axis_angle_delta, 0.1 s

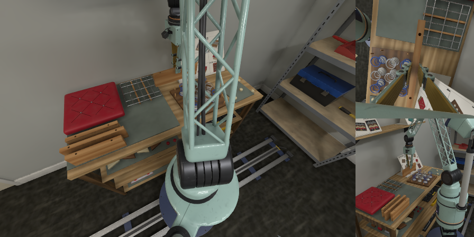R 413 -470 204, 1 3 -100, 87 -49 0, 21. Base. Head -58 54. Camera 19 148 687, 31 -50 -81, -85 -53 0

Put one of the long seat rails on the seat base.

position: -2.0 -5.1 0.3; rotation: -0.89 0.44 -0.09 1.3; gripper: 1.0
base: 0.0 0.0 0.0
